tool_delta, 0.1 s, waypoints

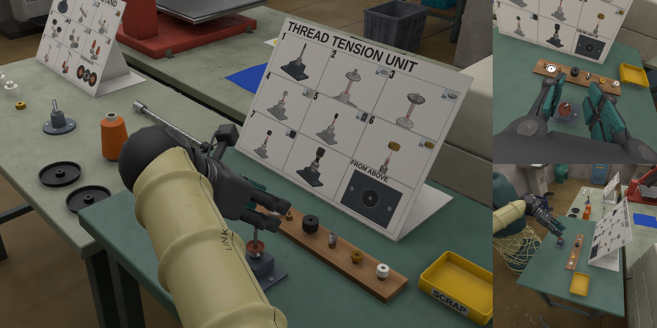R 24 491 643, 56 66 50, 67 0 -74, 42. Camera 620, 0 54 84, 100 0 0

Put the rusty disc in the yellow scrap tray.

R488494507496499503500
